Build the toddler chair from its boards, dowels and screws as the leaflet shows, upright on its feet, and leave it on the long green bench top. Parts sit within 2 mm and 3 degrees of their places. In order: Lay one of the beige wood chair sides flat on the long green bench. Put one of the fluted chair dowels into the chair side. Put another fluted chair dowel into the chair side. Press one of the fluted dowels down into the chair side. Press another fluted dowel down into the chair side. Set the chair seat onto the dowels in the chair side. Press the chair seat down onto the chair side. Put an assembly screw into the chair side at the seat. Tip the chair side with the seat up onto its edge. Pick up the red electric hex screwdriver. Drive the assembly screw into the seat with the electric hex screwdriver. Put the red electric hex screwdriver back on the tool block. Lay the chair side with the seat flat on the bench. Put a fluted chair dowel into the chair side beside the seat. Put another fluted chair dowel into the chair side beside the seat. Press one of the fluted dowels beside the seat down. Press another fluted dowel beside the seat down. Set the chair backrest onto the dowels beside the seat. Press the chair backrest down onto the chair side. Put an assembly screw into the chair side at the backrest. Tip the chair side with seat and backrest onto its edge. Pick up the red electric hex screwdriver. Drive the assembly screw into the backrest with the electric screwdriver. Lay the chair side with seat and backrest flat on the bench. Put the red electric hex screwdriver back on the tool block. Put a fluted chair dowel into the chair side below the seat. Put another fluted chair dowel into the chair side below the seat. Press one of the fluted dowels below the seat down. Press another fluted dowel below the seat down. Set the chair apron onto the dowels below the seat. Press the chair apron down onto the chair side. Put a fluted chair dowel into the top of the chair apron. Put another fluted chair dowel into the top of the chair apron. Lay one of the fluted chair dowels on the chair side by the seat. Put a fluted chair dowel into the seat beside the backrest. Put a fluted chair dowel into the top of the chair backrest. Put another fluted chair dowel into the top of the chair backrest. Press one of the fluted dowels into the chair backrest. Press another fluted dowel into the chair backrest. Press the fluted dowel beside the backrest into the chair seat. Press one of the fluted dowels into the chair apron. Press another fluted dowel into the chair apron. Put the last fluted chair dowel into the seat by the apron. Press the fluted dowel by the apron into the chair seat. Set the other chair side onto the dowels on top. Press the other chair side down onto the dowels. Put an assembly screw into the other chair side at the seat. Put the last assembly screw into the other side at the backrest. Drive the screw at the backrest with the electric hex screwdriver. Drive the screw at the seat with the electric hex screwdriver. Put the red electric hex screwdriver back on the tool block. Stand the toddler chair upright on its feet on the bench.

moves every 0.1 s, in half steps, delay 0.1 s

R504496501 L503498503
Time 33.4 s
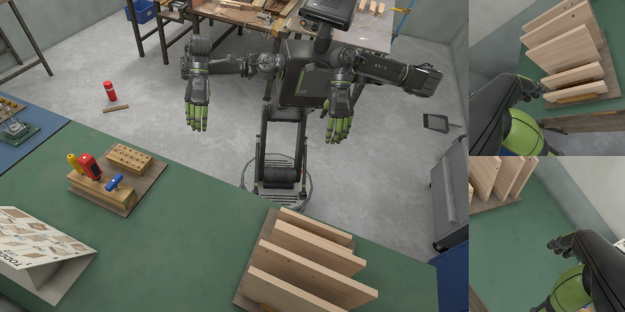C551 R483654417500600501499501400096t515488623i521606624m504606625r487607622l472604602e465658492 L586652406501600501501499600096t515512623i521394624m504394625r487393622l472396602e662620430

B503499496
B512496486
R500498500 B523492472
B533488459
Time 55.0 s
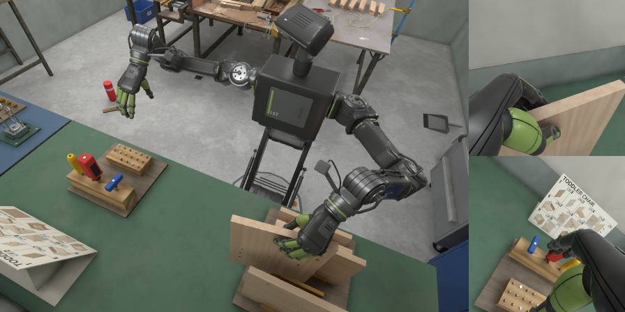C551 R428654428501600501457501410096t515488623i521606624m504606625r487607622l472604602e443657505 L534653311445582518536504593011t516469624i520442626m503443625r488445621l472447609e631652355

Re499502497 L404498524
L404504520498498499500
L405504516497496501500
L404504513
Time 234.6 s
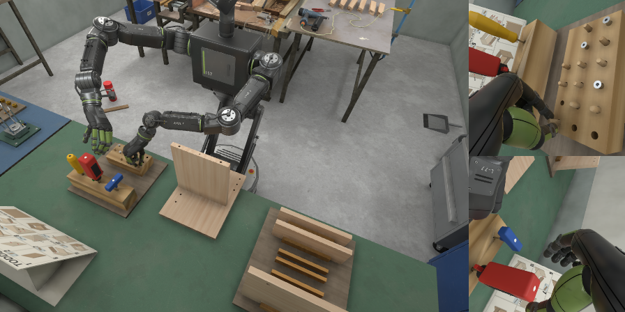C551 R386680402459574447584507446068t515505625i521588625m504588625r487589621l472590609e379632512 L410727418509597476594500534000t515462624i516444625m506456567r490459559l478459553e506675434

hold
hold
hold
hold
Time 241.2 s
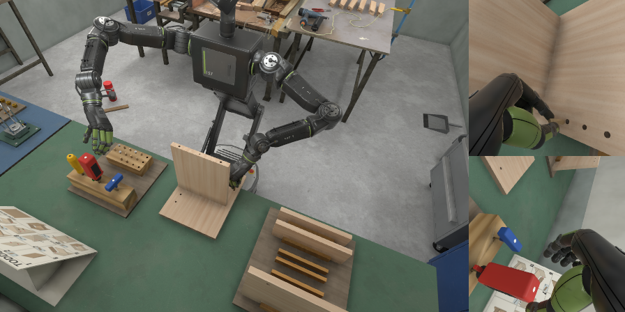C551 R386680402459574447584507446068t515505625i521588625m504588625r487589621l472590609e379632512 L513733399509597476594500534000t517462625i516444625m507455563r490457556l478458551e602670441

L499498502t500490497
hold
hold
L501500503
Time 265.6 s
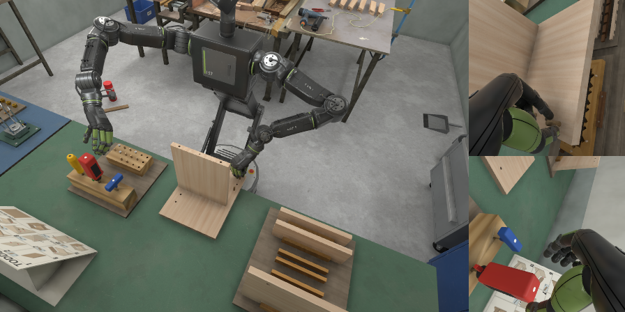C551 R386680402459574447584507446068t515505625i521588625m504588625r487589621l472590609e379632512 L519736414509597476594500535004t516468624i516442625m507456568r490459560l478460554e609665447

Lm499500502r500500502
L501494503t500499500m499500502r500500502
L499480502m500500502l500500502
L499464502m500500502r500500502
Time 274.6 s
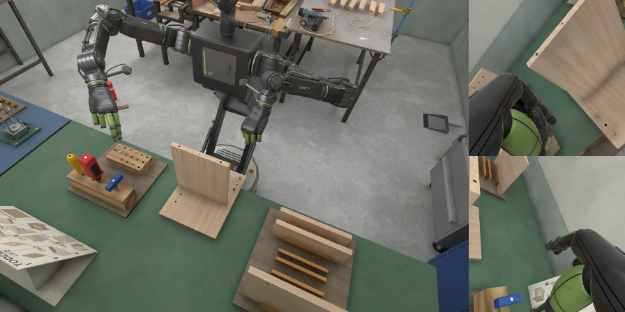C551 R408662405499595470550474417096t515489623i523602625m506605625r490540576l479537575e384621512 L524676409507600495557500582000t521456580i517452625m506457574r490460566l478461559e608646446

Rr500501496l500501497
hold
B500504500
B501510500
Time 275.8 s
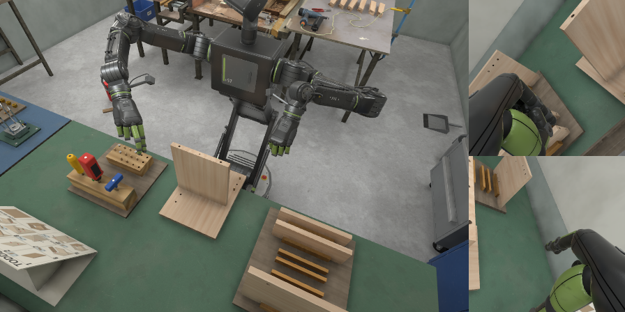C551 R432662391499595469550474417096t515488623i523601626m506606625r490540567l479539560e406621499 L549676395507600495557500582000t521456580i517452625m506457574r490460566l478461559e631646433

B505560501
B505562500
B506563500
B506563501
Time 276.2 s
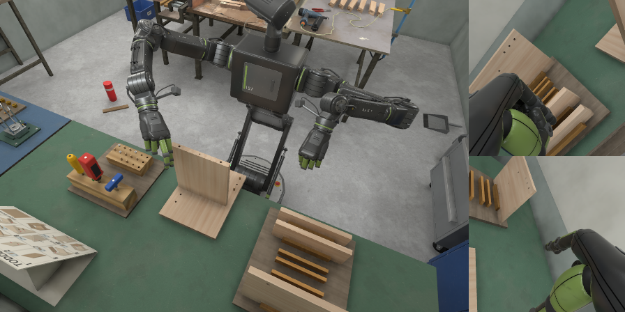C551 R456662377499595470550474418096t515488623i523601626m506606625r490540567l479539560e428621486 L572676382507600495557500582000t521456580i517452625m506457574r490460566l478461559e653646420

B505563501
B505561500
B505558500
B505555501
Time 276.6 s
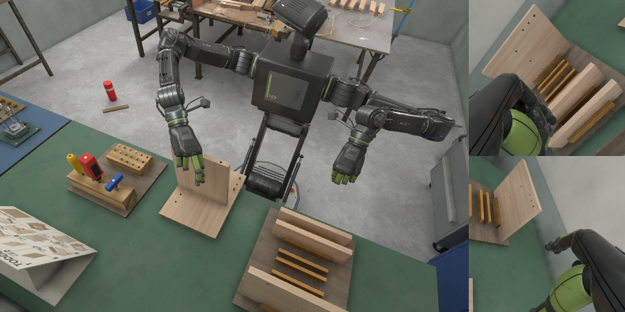C551 R480662364499595470550474418096t515488623i523601626m506606625r490540567l479539560e452621473 L596676369507600495557500582000t521456580i517452625m506457574r490460566l478461559e677646407

L496498505500500500500 B505550501
B504545500
B503539500
B503533500
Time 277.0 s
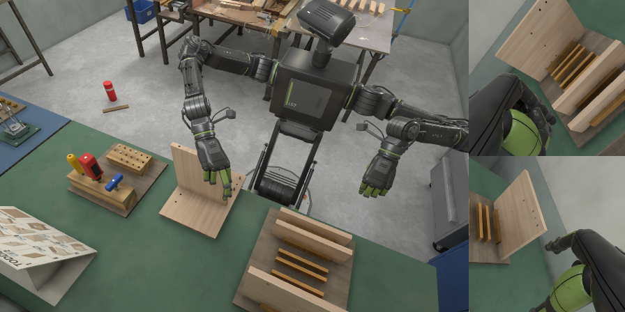C551 R499662353499595470550474418096t515488623i523601626m506606625r490540567l479539560e471621462 L615676358507600495557500582000t521456580i517452625m506457574r490460566l478461559e697646396

B503527501
L497496503 B502520500
R499498504 B501512500
hold
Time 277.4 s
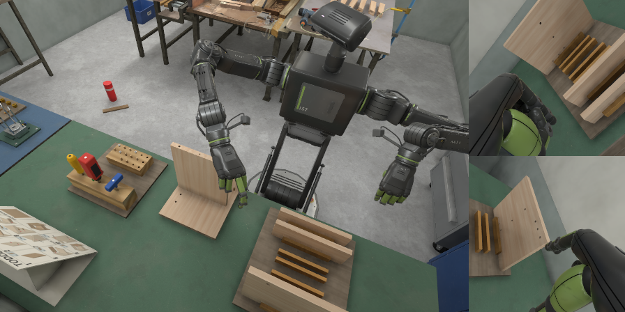C551 R508662348499595470551474418096t515488623i523601626m506606625r490540567l479539560e482621456 L624676353507600495557500582000t521456580i517452625m506457574r490460566l478461559e707646390

hold
hold
hold
hold
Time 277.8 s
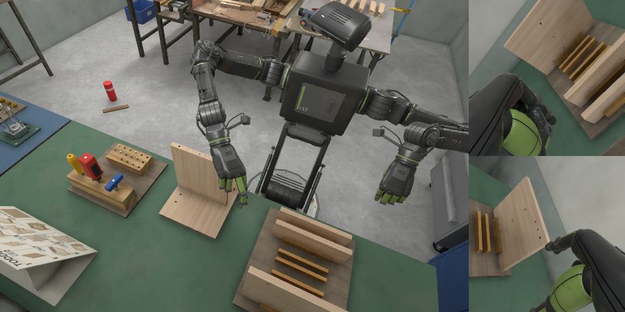C551 R507662348500595469550474418096t515488623i523601626m506606625r490540567l479539560e483621455 L624676353507600495557500582000t521456580i517452625m506457574r490460566l478461559e708646390

hold
hold
hold
hold
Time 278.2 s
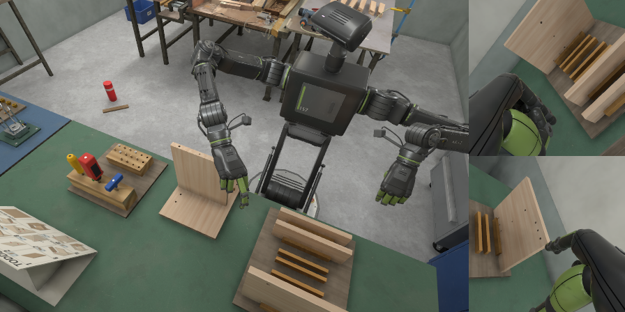C551 R508662348499595470551474418096t515488623i523601626m506606625r490540567l479539560e483621455 L625676353507600495557500582000t521456580i517452625m506457574r490460566l478461559e708646390

R532490523503508486500t500505502i501497500m500494500
R565482543506516474500t500511502i501491500m500488500
R578478553507518471500t500512501m500488500
R578480553508518469500t500512500i500495498m500488500
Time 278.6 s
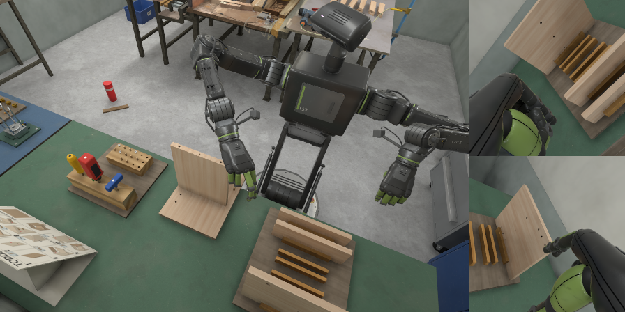C551 R517660353509596472541471413085t515496625i524594627m506597625r490540567l479539560e483618458 L624676353507600495557500582000t521456580i517452625m506457574r490460566l478461559e708646390

R576482552509518467500t500509500i500493499m500488500
R574482551509518467500t500511500i500490500m500488500e505478530
R576482552508518469500t500511500i500488500m500488500e500486526
R576482552508518469500t500509500i500489500m501495500e503484525
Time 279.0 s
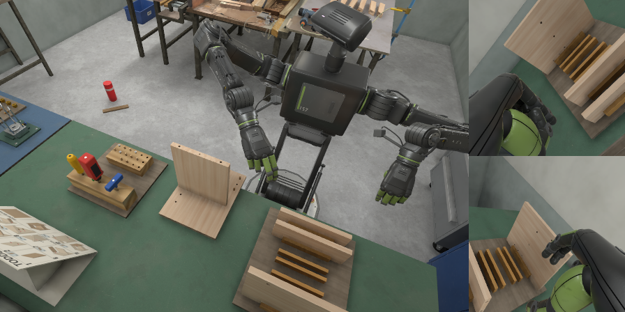C551 R535656364527593476521469407059t515509625i524584626m506582625r490540567l479539560e485610466 L625676353507600495557500582000t521456580i517452625m506457574r490460566l478461559e708646390

R576482552507516466500t500503500i500495500m501495500e506482522
R576486552509516467500t500502500i500497500m500497500e506486517
R570494545511518468500t500503500e503492508
R560510537511518468500t500504499i500497499m500498499r500500499l500500499e496510494
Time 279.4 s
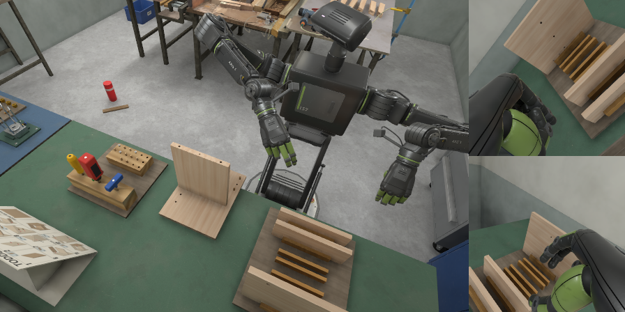C551 R552653375545586476502472404045t515515625i524576626m506575625r490540567l479539560e486607471 L624676353507600495557500582000t521456580i517452625m506457574r490460566l478461559e708646390

R542536519509518467500t501516497i499491499m500492498r500500497l500500498e479538477
R521560502509518467500t500501500i500501500m500501500r499500500l501500500
R498578484507516471500m500503501r500500501
R481590471505514476500i500505500r500500501l500500501
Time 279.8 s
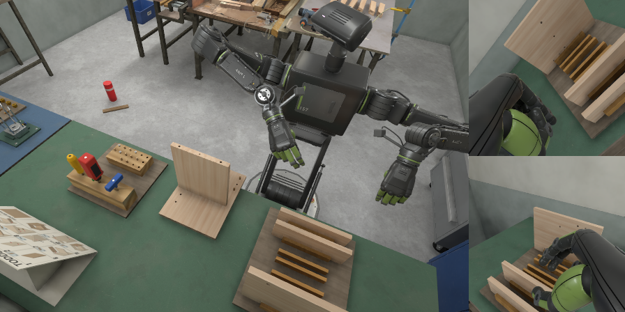C551 R560662377560576474483480403034t515523624i524572625m506573625r490540565l479539559e483614466 L625676353507600495557500582000t521456580i517452625m506457574r490460566l478461559e708646390

R473594465504512480500i500501500e471600465
R471594465504510480500e478596474
R470594467504510480500
R471594465505512483500
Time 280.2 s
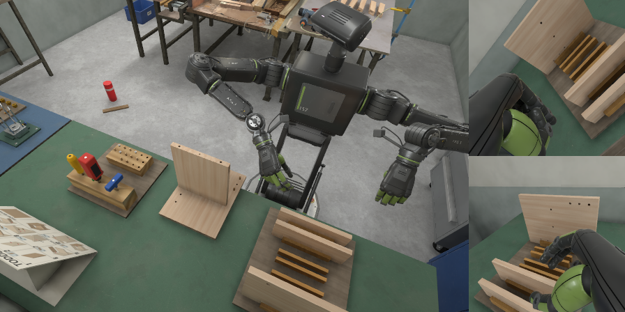C551 R554683368569567471472487405041t515519625i524575625m506575625r490540566l479539560e476635459 L624676353507600495557500582000t521456580i517452625m506457574r490460566l478461559e708646390

R471594465505512483500
R471594465503510482500
R473596465503510482500e508592490
R479598468504510484500
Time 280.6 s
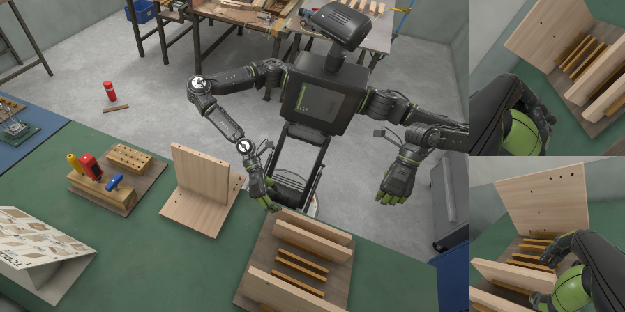C551 R548703360574558467463495407041t515519625i524575625m506575625r490540566l479539560e475657456 L624676353507600495557500582000t521456580i517452625m506457574r490460566l478461559e708646390

R493598474503508488500
R505594483501506492500
R507558494
R503518499
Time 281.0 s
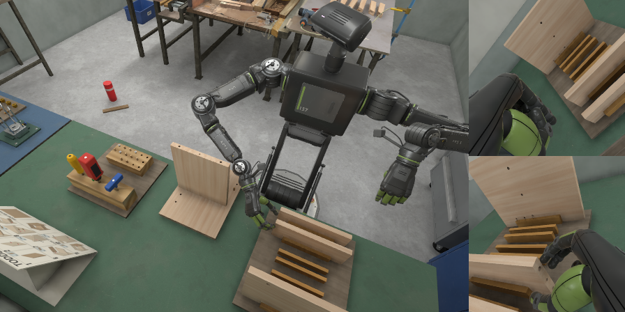C551 R547724354577553465459500409041t515519625i524575625m506575625r490540566l479539560e479676454 L624676353507600495557500582000t521456580i517452625m506457574r490460566l478461559e708646390

hold
hold
R518512488500502500500
R534526475500504500500t500506500i500495500m500495500
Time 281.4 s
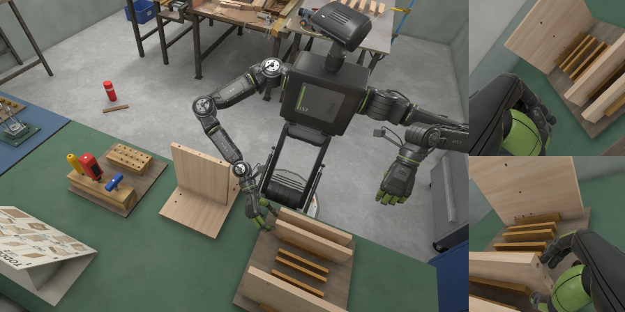C551 R547725354577553464458499409041t515519625i524575625m506575625r490540566l479539560e480679454 L624676353507600495557500582000t521456580i517452625m506457574r490460566l478461559e708646390

R528520479
R509504493500502500500t500506500i500495500m500495500
Rt500505500i500495500m500495500
Rt500504500i500495500m500495500
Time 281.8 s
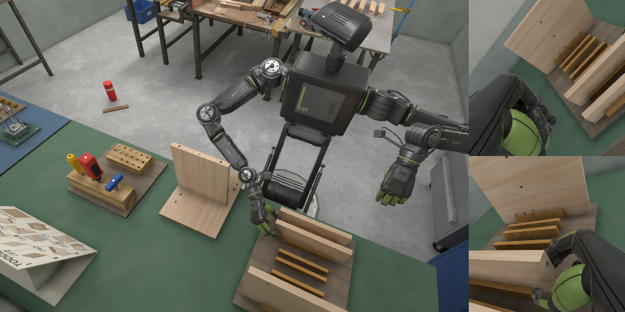C551 R552729350576553463457500410030t515525625i524569625m506570625r490540566l479539560e484684450 L625676353507600495557500582000t521456580i517452625m506457574r490460566l478461559e708646390

Rt500505500i500495500m500495500
Rt500505500i500495500m500495500
Rt500505500i500495500m500494500
Rt500505500i500501500m500500499
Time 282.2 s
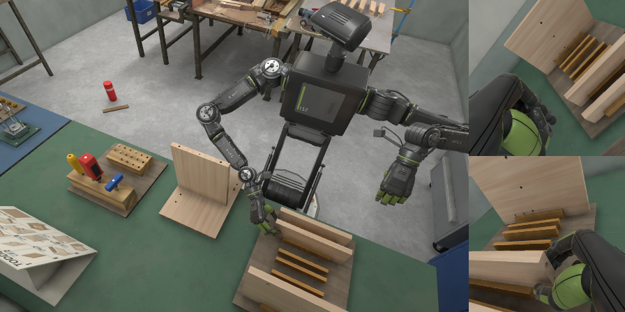C551 R551729350576553463457500410018t515531625i524564626m506564626r490540566l479539560e484684450 L624676353507600495557500582000t521456580i517452625m506457574r490460566l478461559e708646390

R500498504t500505500i500501500m500501499
Rt500509497i499493498m500493497
Rt503527488i497481494m499482493r500500497l500500498
Rt506542475i496473489m498473487l501500497
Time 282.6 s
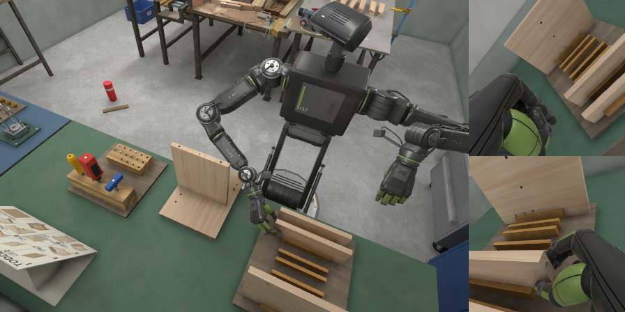C551 R551729350576553463457500410014t515535624i524564626m507564625r490540566l478539560e484684450 L624676353507600495557500582000t521456580i517452625m506457574r490460566l478461559e708646390

Rt507547469i495472487m498473485r500500497
Ri497472487m498473485r500500497l501501497
Rt508546469r500500497
Rr500500497l500500498
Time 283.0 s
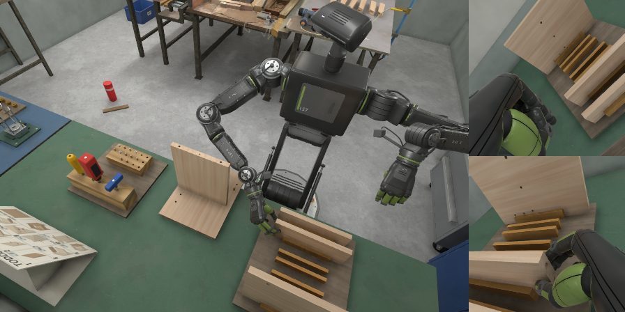C551 R551729350576553463457500410011t515536624i524562625m506562625r490540562l479540556e484685450 L624676353507600495557500582000t521456580i517452625m506457574r490460566l478461559e708646390

Rr500500497l500500498
hold
Rr500501498l500501498
R501492503501500503500
R502462501507500514500e490432470
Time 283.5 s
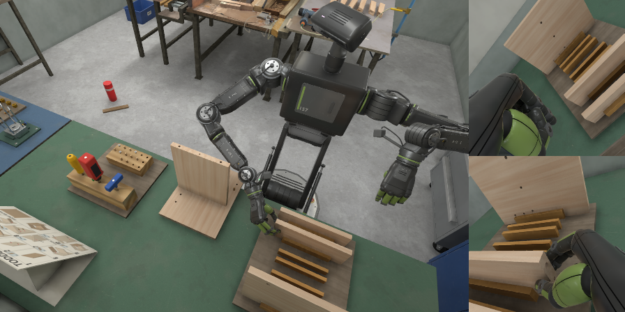C551 R551729350576553463457500410011t516536624i524562625m506562625r490541558l479541553e484685450 L624676353507600495557500582000t521456580i517452625m506457574r490460566l478461559e708646390

R502428501511498526500r499501498l500501498e487374452
R502410501514498534500e498348445
R500414500518500535500
R500416500518500535500t507546469r500502499
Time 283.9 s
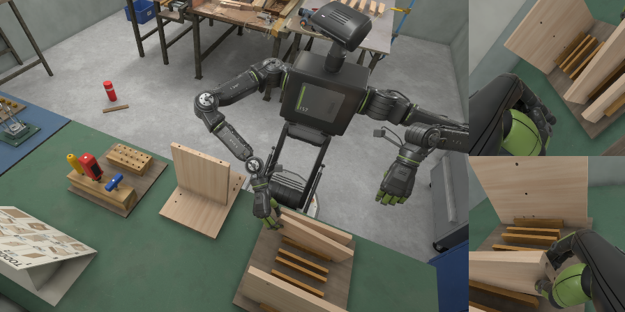C551 R552715350564570469457500410011t515536624i523562625m506562625r490542556l478542551e483664442 L624676353507600495557500582000t521456580i517452625m506457574r490460566l478461559e708646390

R500420500516500536500
R503424499516500536500
R503428499516500535500
R503434499516500535500
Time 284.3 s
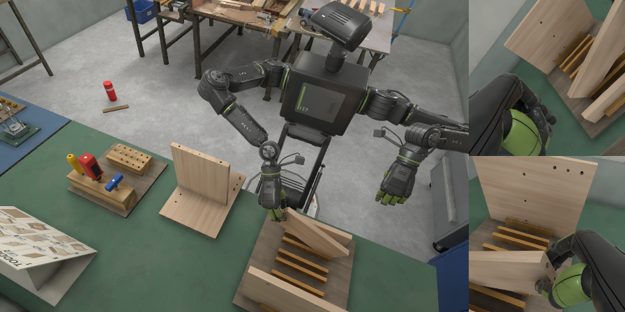C551 R552700350544587479457500410011t515536624i523562625m506562625r490543555l478542551e490636435 L625676353507600495557500582000t521456580i517452625m506457574r490460566l478461559e708646390

R503438499516500536500
R503442499516500535500e562432484
R502446501516500535500
R499450502516500535500
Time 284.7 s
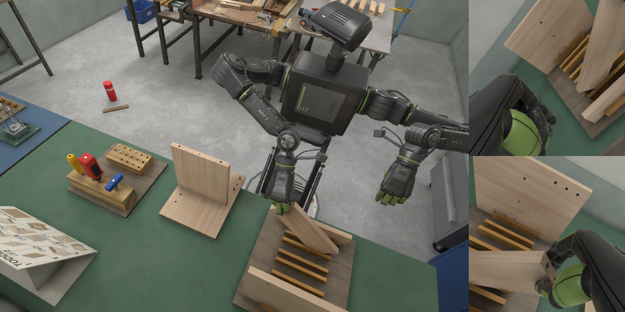C551 R552688350520598491457500410011t515536624i523562625m506562625r490543555l478542551e502619432 L625676353507600495557500582000t521456580i517452625m506457574r490460566l478461559e708646390

R497452503516500535500
R491454505514502534500
R489456506514502536500
R489458506516500536500
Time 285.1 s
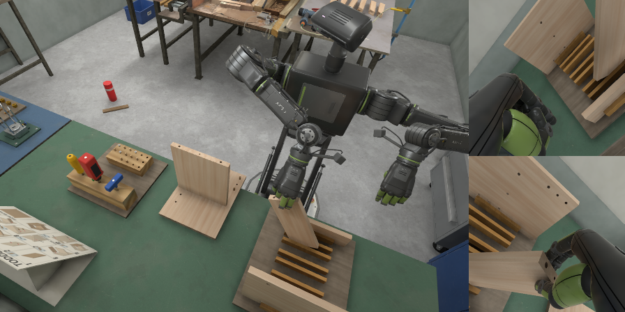C551 R550678351494600503457500410011t515536624i523562625m506562625r490543555l478542551e514611429 L625676353507600495557500582000t521456580i517452625m506457574r490460566l478461559e708646390

R489458506516500535500
R489458506514500534500
R489456506514500534500
R488456508514500534500e538506481
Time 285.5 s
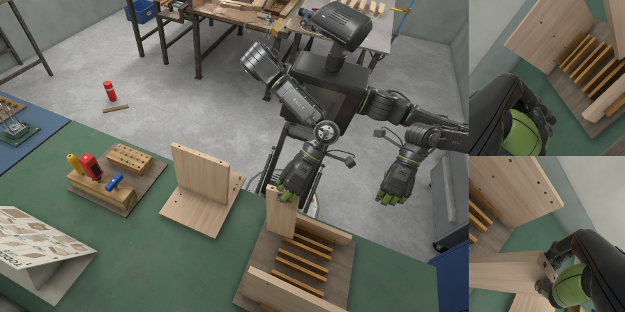C551 R547670352469594515457500410011t515536624i523562625m506562625r490543555l478542551e525607427 L625676353507600495557500582000t521456580i517452625m506457574r490460566l478461559e708646390

R490460509515500532500e526518478
R493476506509500521500e516516483
Re507506492
hold
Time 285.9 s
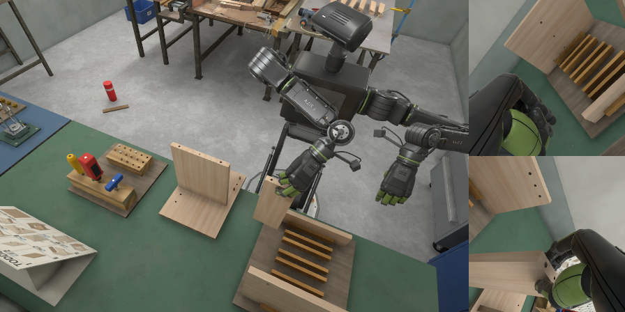C551 R544663353452585523457500410011t515536624i523562625m506562625r490543555l478542551e530608424 L625676353507600495557500582000t521456580i517452625m506457574r490460566l478461559e708646390

hold
R499496504
hold
hold
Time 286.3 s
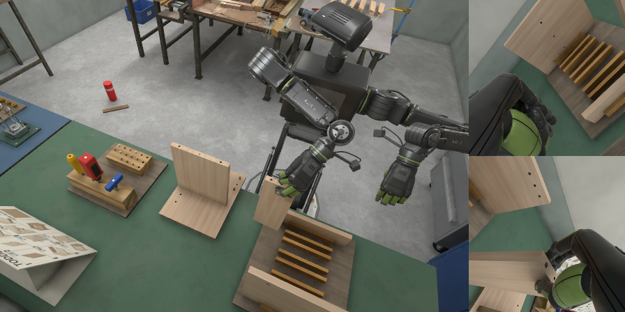C551 R544663353452585523457500410011t516536624i523562625m506562625r490543555l478542551e530608424 L624676353507600495557500582000t521456580i517452625m506457574r490460566l478461559e708646390

R497496503
hold
hold
hold
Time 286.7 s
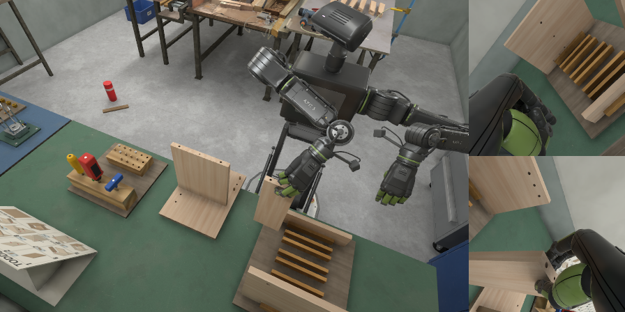C551 R544663353452585523457500410011t516536624i523562625m506562625r490543555l478542551e530608424 L625676353507600495557500582000t521456580i517452625m506457574r490460566l478461559e708646390

R491498522500486500500t505541476i496476489m499477488 L458516513502516501500
R484498541500470500500t503534482i497479492m499481491 L418532523504532501500
R476496549500464500500t501528487i495484494m500485493 L398540528504538501500
R477496547500466500500t502526489i493488496m500486494 L400540529504536501500
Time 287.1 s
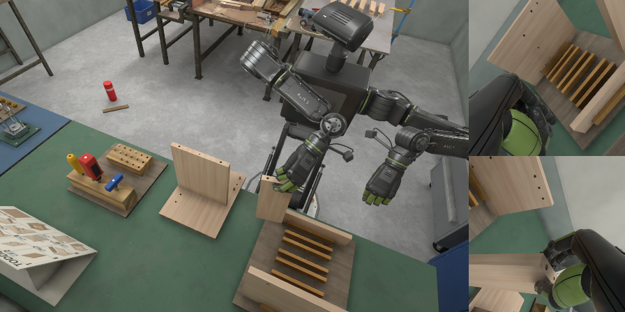C551 R542664358449585515470500404012t515535624i527560625m506562626r490543555l478542551e524606428 L614681356506600496569499573000t521456580i517452625m506457574r490460566l478461559e704645385

R481496546500466500500t502522491i496488495m499487494e441486550 L405540528505536504500
R486496546501464498500t502521492i497489496m499488495e441490552 L405540527505538504500e435504457
R483496547500464500500t502519493m500489495e437498555 L405542527503538503500
R481496548500464500500i498490497m500490496e436506556 L403542526503536503500
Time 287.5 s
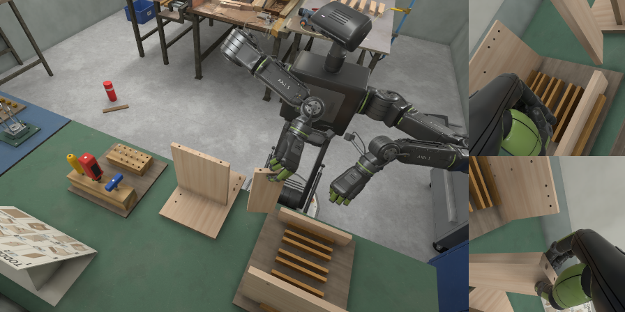C551 R538664367447585501497499400013t515534624i524561625m506562626r490543555l478542551e510603439 L592690361503600499586498551000t521456580i517452625m506457574r490460566l478461559e690646374

R479498548500464500500t501518494e436512558 L403544526505536504500
R477496547501466498500e439516560 L406548525505536504500
R480498546501466498500t500517494 L411556523503534503500
R480496546500464500500i499491497m500492497 L415562520503532503500
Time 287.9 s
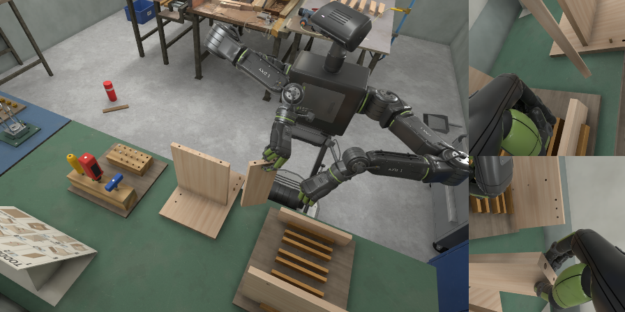C551 R533664376449585487523499403013t515533624i524561626m506561626r490543555l478542551e496605452 L572700366501600502597498526000t521456580i517452625m506457574r490460566l478461559e673650366

R480496546500464500500 L420568517503530503500
R480496546500466500500 L423572514503530503500
R480496546500466500500 L426576513501528503500
R480496544500466500500 L433572512501526503500
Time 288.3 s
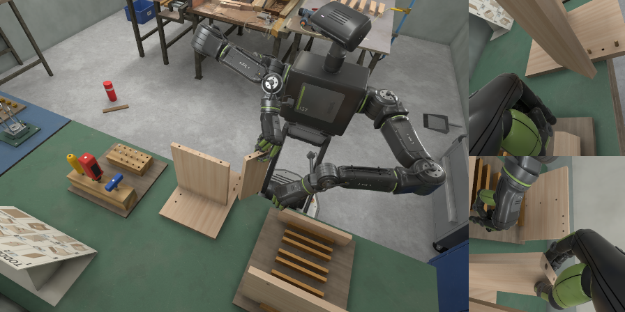C551 R529664384453585475545499411013t515534624i524561625m506562626r490543555l478542551e483612467 L556714370501600504600499506000t521456580i517452625m506457574r490460566l478461559e655659362

R480498544500464500500 L458544507501516503500
R480498544502464501500
R482496545502466501500
R482496545499466502500
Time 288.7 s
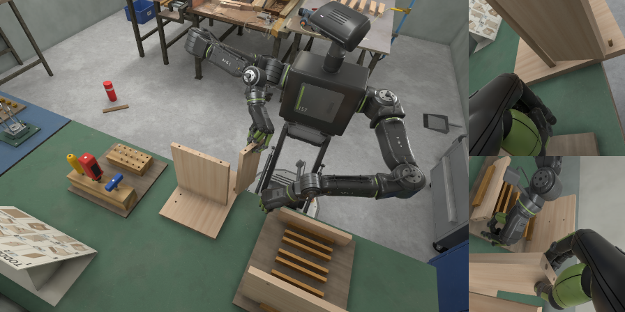C551 R524665394463585462570499429013t515534624i524561625m506562626r490543555l478542551e475623482 L546724371500600505600500493000t521456580i517452625m506457574r490460566l478461559e645666363

R481498542499464502500
R479500541500464500500 L502498501
R477502540502466501500 Le498494499
R480506539501468503500
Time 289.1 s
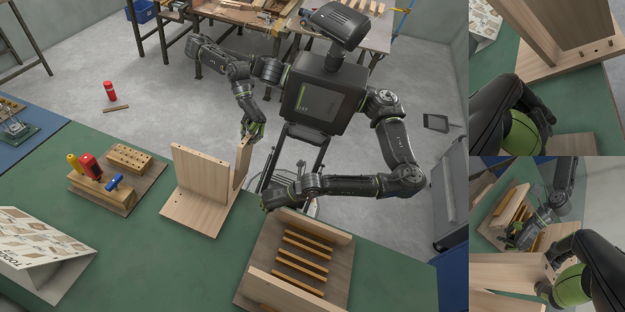C551 R520665403475585453586498450013t515534624i524561625m506562626r490543555l478542551e472635496 L546724371500600505600500494000t521456580i517452625m506457574r490460566l478461559e645666363

R489524528499476502500
R496538516500486500500
R501528507
hold
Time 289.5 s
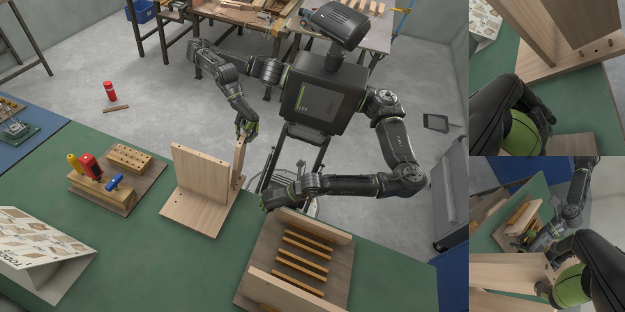C551 R517671408482585450593498463013t515534624i524561625m506562626r490543555l478542551e471643503 L546724371500600505600500494000t521456580i517452625m506457574r490460566l478461559e645665363

hold
hold
hold
hold
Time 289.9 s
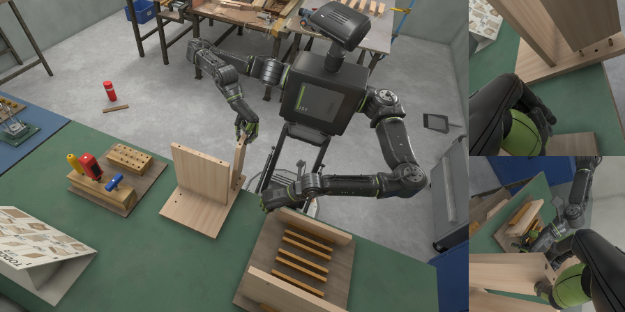C551 R518672408482585450593498463013t515534624i524561625m506562626r490543555l478542551e471644504 L546724371500600505600500494000t521456580i517452625m506457574r490460566l478461559e645665363

R507496499 L504498501
Rt502517494i498491497
R506496500
L504498501
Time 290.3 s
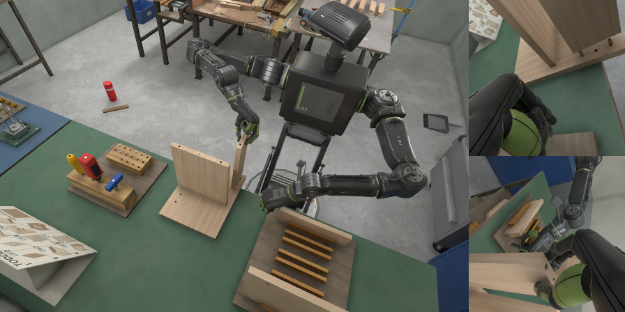C551 R518672407482585450593498463013t516533624i524561626m506562626r490543555l478542551e471643503 L546724371500600505600500494000t521456580i517452625m506457574r490460566l478461559e645665363

L504498501
hold
R502496501
R500496500500502500500
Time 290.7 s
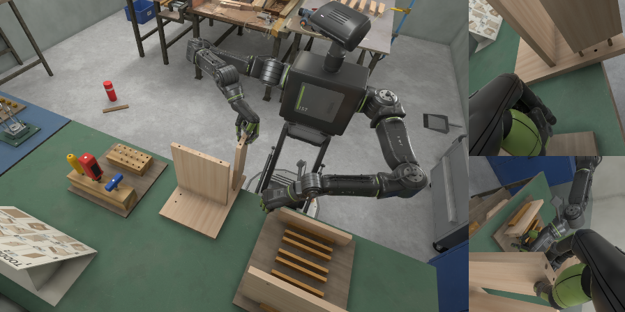C551 R518672407482585450593498463013t516533624i524561626m506562626r490543555l478542551e471643503 L547724371500600505600500494000t521456580i517452625m506457574r490460566l478461559e646665363

R500498500500504500500
R500498500498504499500
R502498501499504497500
R499498502
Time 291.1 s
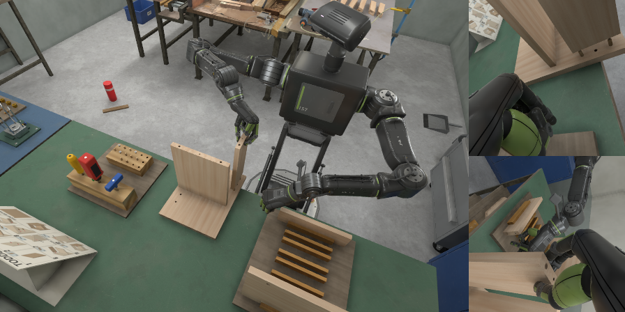C551 R517672407481585450592497461013t516533624i524561626m506562626r490543555l478542551e471644503 L547724371500600505600500494000t521456580i517452625m506457574r490460566l478461559e646665363

hold
hold
hold
hold
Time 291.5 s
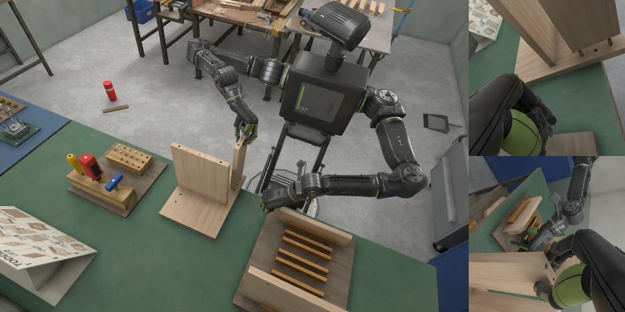C551 R517672407482585450592497460013t516533624i524561626m506562626r490543555l478542551e471644504 L547724371500600505600500494000t521456580i517452625m506457574r490460566l478461559e646665363

R503496499498502499500
hold
hold
R503496499
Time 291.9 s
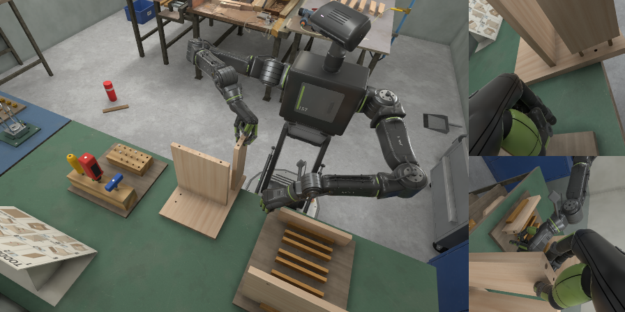C551 R517672407482585450591496460013t516533624i524561626m506562626r490543555l478542551e471644504 L547724371500600505600500494000t521456580i517452625m506457574r490460566l478461559e646665363

Rt500517494
hold
hold
R504496501499498497500
